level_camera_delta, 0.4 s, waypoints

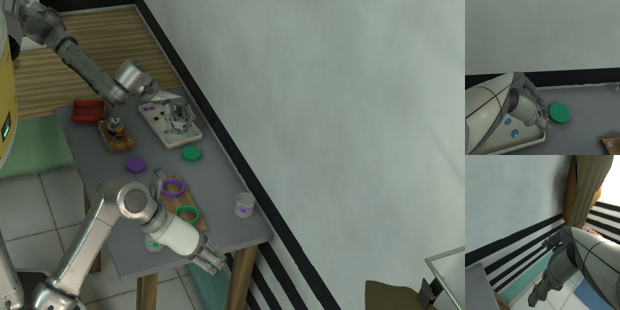R 60 1147 942, 30 87 40, 80 0 -60, 104, tips 9 -10 133, 25 112 135, 7 113 135, -11 113 131. L 0 1300 1507, 32 83 -45, -82 0 -58, 2, tips 18 -38 123, 19 -63 124, 7 -48 69, -11 -45 62. Camera 2162, 8 67 74, 99 -12 0

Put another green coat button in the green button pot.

R500501499 L484493359502502502498t500494498i501506497m500500500r500500500
